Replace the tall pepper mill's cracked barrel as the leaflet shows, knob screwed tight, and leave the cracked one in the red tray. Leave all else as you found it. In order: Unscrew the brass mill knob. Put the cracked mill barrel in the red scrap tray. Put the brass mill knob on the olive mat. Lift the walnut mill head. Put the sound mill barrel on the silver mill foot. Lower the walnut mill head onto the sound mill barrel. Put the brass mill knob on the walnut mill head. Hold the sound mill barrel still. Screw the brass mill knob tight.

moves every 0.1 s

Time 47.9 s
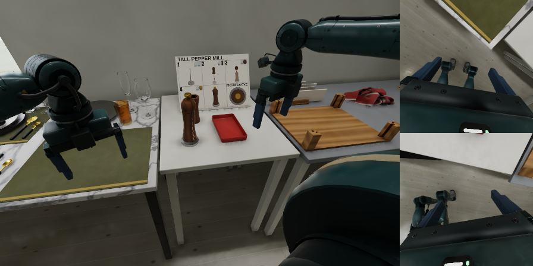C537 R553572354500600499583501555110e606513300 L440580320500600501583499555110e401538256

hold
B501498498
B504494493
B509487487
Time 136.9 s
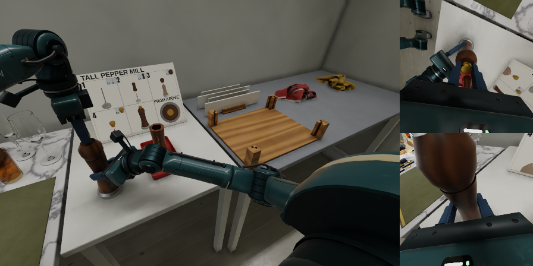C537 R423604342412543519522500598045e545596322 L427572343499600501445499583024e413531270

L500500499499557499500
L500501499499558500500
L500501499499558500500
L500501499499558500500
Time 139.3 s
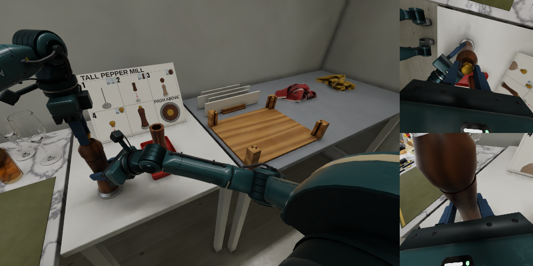C537 R424604342412543519522500598045e545596322 L427572343500600500458500591034e413530270

L500500500501442500500
L500500500501443501500
L500500500500442501500
L500500500500442500500
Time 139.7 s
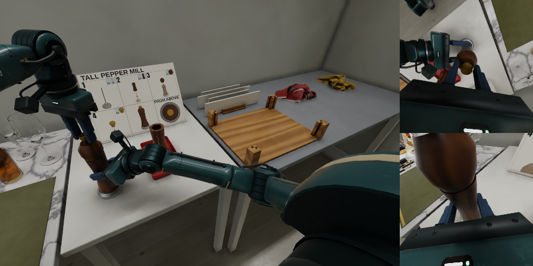C537 R424604342412543519522500598045e545596322 L427572343500600500402500520034e413530270

L500500500500442500500e500503500
L499500500500442500500
L500501500500442500500
L500500500500442501500
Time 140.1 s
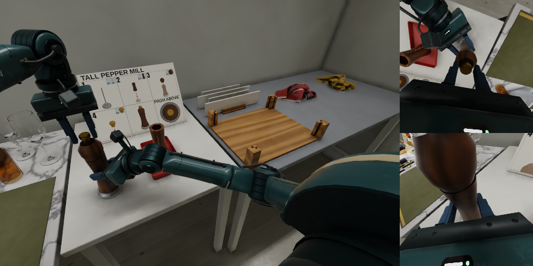C537 R424604342412543519522500598045e545596322 L427572343500600500419500441034e413531270

L500500500500442501500
L500500500500442501500
L500500500500442500500
L500500500500442500500
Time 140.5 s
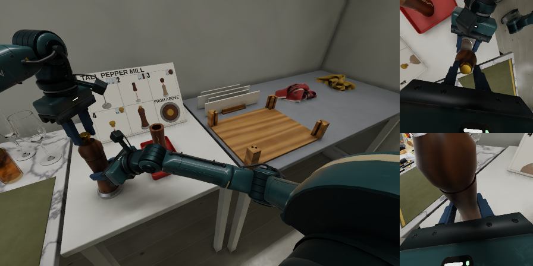C537 R424604342412543519522500598045e545596322 L427572343500600500480500402034e413530270

L500500500500442500500
L500500500500442501500
L500500500500442501500
L500500500500446500500
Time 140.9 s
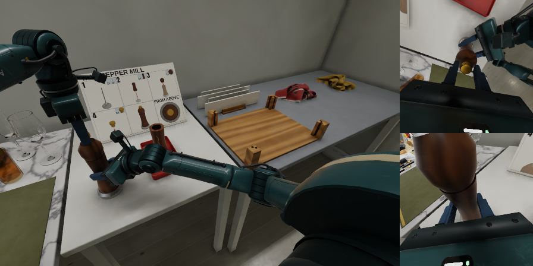C537 R424604342412543519522500598045e545596322 L427572343500600500567500426034e413530270

L500500500500465500500
hold
L500500500500498500500
hold
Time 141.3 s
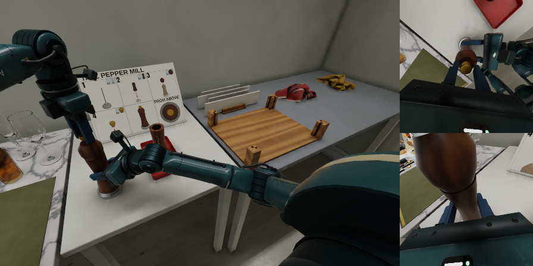C537 R424604342412543519522500598045e545596322 L427572343500600500587500450034e413530270

hold
L500500500500514500466
L500500500500530500500
L500500500500544500500
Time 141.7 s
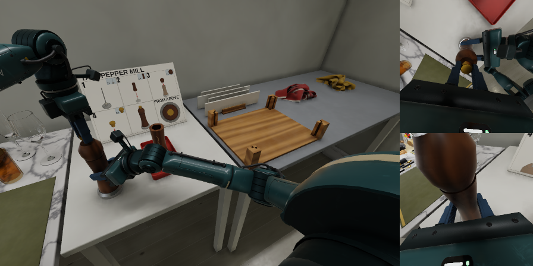C537 R424604342412543519522500598045e545596322 L427572343500600500579500439026e413530270

L501501500500552500500
L501501500500556499500
L501501500500558499500
L501501500499559499500
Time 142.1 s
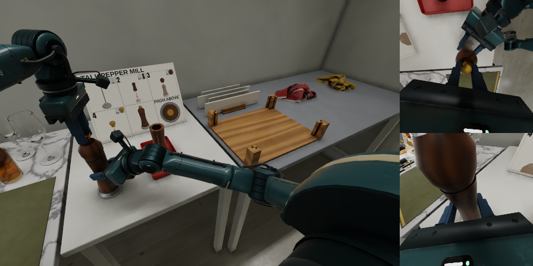C537 R424604342412543519522500598045e545596322 L427572343500600500506500400024e413530270

L501501499499558500500
L501501499499558500500
L500501499499558499500
L500501499499558499500
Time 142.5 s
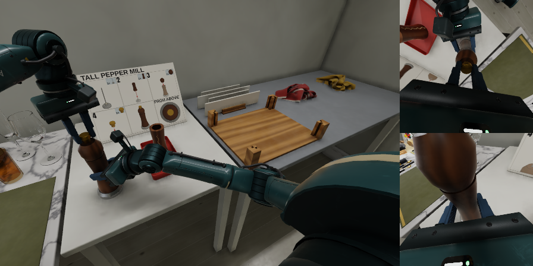C537 R424604342412543519522500598045e545596322 L427572343500600501430500429024e413530270

L501501499499558500500
L501501499499558500500
L500501500499558500500
L500501500499558499500
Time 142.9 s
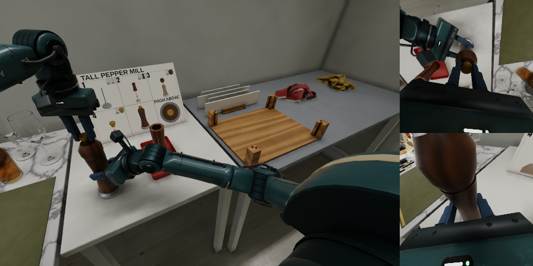C537 R423604342412543519522500598045e545596322 L427572343500600500400500493024e413530270

L500501499499558499500
L500501499500557499500
L500501499499558499500
L500501499499558499500
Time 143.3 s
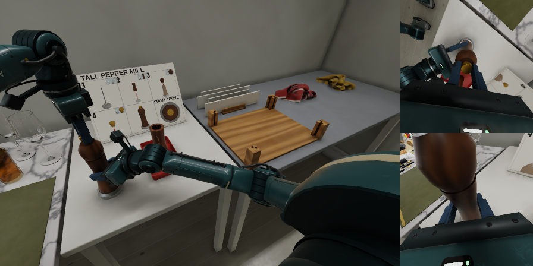C537 R423604342412543519522500598045e545596322 L427572343500600501436499577024e413531270

L500501499499558499500
L500501499499558499500
L500501499499558500500
L499501499499558500500
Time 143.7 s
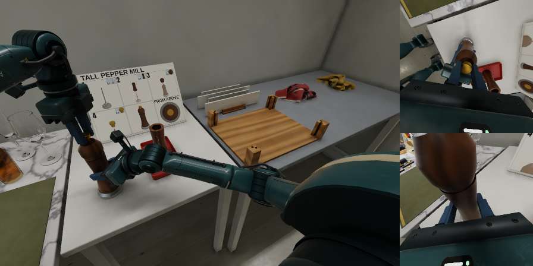C537 R424604342412543519522500598045e545596322 L427572343500600501514499599024e413531270

L499501499499558500500
L499500499499558500500
L500500500499558500500
L500500500499557500500
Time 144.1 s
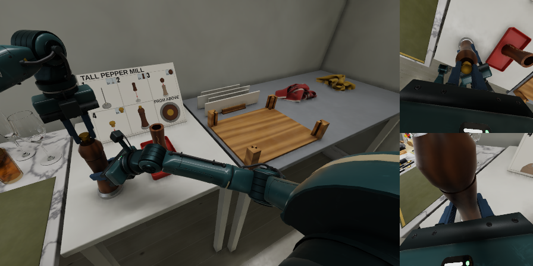C537 R423604342412543519522500598045e545596322 L427572343501600501582499557024e413531270

L500500500499554500500
L500500500499535500500
L500500500500514501500
hold
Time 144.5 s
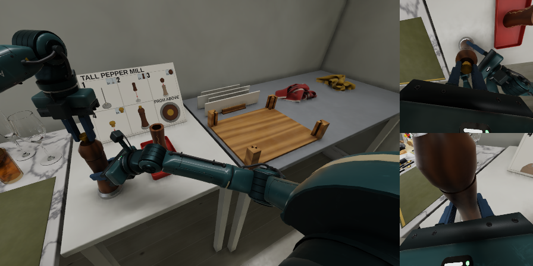C537 R424604342412543519522500598045e545596322 L427572343500600500600500509024e413531270

hold
L500500500500486500510
L500500500500471500500
L500500500500456501500
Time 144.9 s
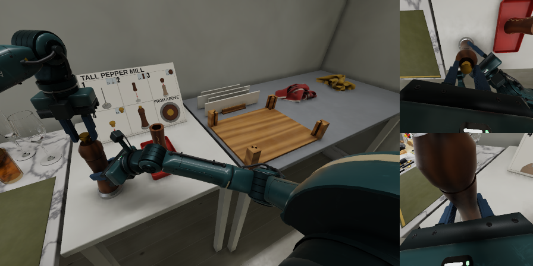C537 R424604342412543519522500598045e545596322 L427572343501600500596499527034e413531270

L500500500500447501500
L500500500500443501500
L500500500500443500500
L500500500500442500500
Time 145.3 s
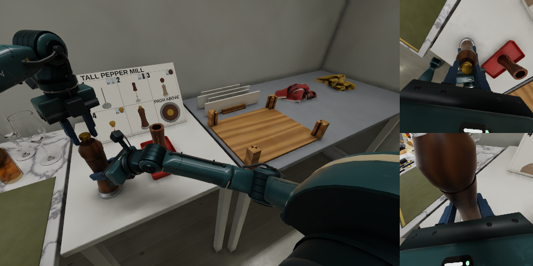C537 R424604342412543519522500598045e545596322 L427572343500600500548500588034e413531270

L500500500501442500500
L500500500501443501500
L500500500500443501500
L500500500500442500500
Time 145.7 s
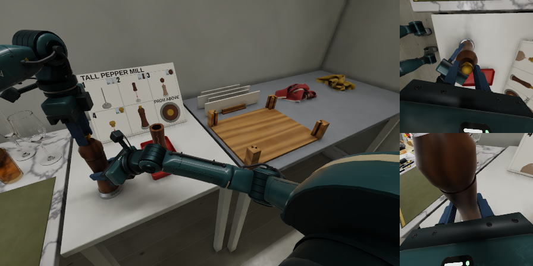C537 R424604342412543519522500598045e545596322 L427572343500600500478500598034e413530270

L500501500500442500500
L499500500500442500500
L500500500500442500500e500503501
L500500500501442501500
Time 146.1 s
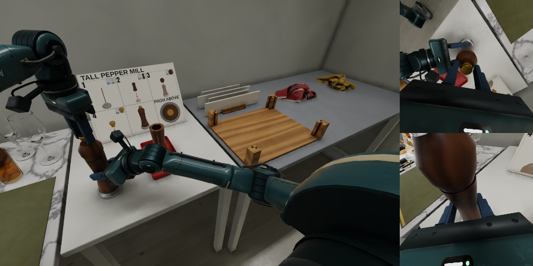C537 R424604342412543519522500598045e545596322 L427572343500600500408500540034e413531270

L500501500500442501500
L500500500500442501500
L500500500500443500500
L500500500501442500500
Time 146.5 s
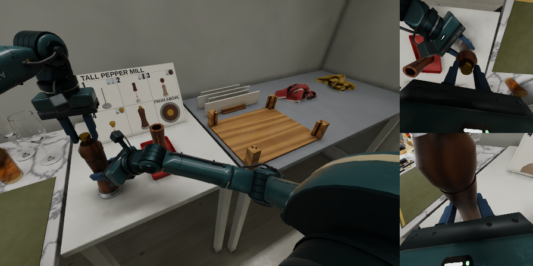C537 R423605342412543519522500598045e545596321 L427573343500600500409500459034e413531270

L499500500500441500500
L500500500500442501500
L500500500500442501500
L501500500500442501500
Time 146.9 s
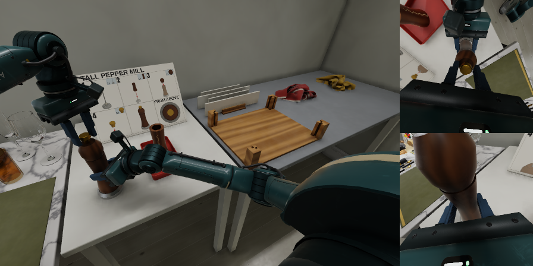C537 R424605342412543519522500598045e545596321 L427573343500600500469500405034e413531270

L500500500500442500500
L500500500500443500500
L499500500500443500500
L500500500500442501500
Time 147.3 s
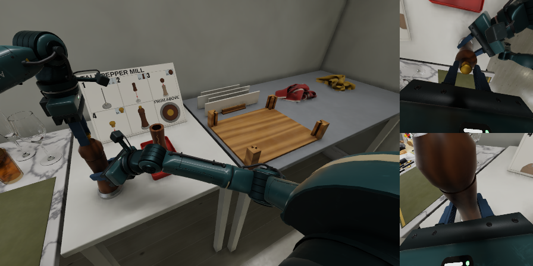C537 R424605342412543519522500598045e545596322 L427573343500600500550500413034e413531270

L501500500500446501500
L501500500500465500500
hold
L499500500500498500500
